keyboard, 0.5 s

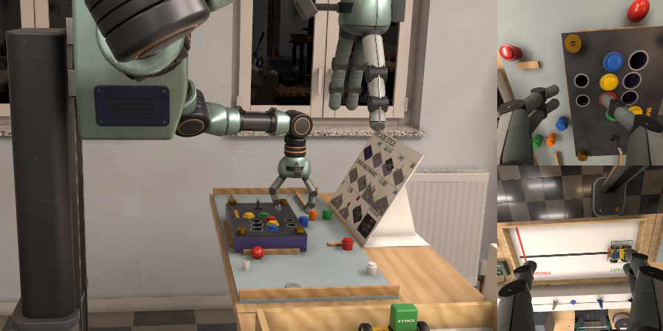R 136 115 798, 0 100 0, -12 0 99, 126, tips 0 -75 146, 12 74 147, -12 74 147. L 135 540 1776, 0 100 0, -100 0 0, 63, tips 0 41 145, 12 -39 146, -12 -39 147. Base. Camera 649, 1 23 97, 100 -2 0

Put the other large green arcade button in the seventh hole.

R> f1 s2 L> r1 s1 B -15 49 -3.1
